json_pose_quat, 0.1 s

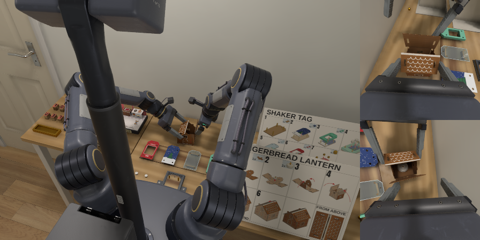R 597 -39 111, 36 30 -88, 93 -5 36, 110. L 568 46 65, 5 -77 -64, -100 -7 1, 96. Base. Camera -309 -215 974, 70 22 -68, 30 -95 0
{"right": {"position": [0.597, -0.039, 0.111], "rotation": [0.021, 0.682, 0.690, 0.240], "gripper": 0.110}, "left": {"position": [0.568, 0.046, 0.065], "rotation": [0.291, 0.664, -0.615, 0.309], "gripper": 0.096}, "base": [0.000, 0.000, 0.000]}

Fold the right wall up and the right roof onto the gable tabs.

{"right": {"position": [0.605, -0.023, 0.107], "rotation": [-0.062, 0.662, 0.711, 0.229]}, "left": {"position": [0.569, 0.046, 0.065], "rotation": [0.290, 0.664, -0.616, 0.309], "gripper": 0.094}}
